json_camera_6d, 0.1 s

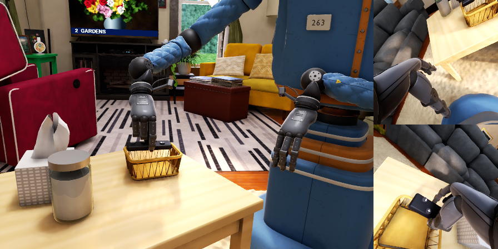R -108 52 782, -4 96 26, 17 26 -95, 26, tips 16 16 123, 26 72 125, 6 45 63, -14 43 57. L 284 87 790, 5 93 36, 64 -30 70, 96, tips 17 13 122, 29 -106 123, 6 -107 125, -18 -107 121. Camera 368, 3 -96 -27
{"right": {"position": [-0.108, 0.052, 0.782], "rotation": [0.985, -0.005, 0.173, 0.168, 0.264, -0.950], "gripper": 0.026, "thumb": [0.016, 0.016, 0.123], "index": [0.026, 0.072, 0.125], "middle": [0.006, 0.045, 0.063], "ring": [-0.014, 0.043, 0.057]}, "left": {"position": [0.284, 0.087, 0.790], "rotation": [-0.763, -0.200, 0.615, 0.645, -0.303, 0.702], "gripper": 0.096, "thumb": [0.017, 0.013, 0.122], "index": [0.029, -0.106, 0.123], "middle": [0.006, -0.107, 0.125], "ring": [-0.018, -0.107, 0.121]}}

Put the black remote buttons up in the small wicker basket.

{"right": {"position": [-0.104, 0.047, 0.808], "rotation": [0.962, -0.041, 0.269, 0.270, 0.267, -0.925], "gripper": 0.011, "thumb": [0.018, 0.033, 0.121], "index": [0.025, 0.056, 0.121], "middle": [0.006, 0.045, 0.063], "ring": [-0.013, 0.043, 0.057]}, "left": {"position": [0.284, 0.087, 0.790], "rotation": [-0.763, -0.200, 0.614, 0.644, -0.303, 0.702], "gripper": 0.096, "thumb": [0.017, 0.013, 0.122], "index": [0.029, -0.106, 0.123], "middle": [0.006, -0.107, 0.125], "ring": [-0.018, -0.107, 0.121]}}
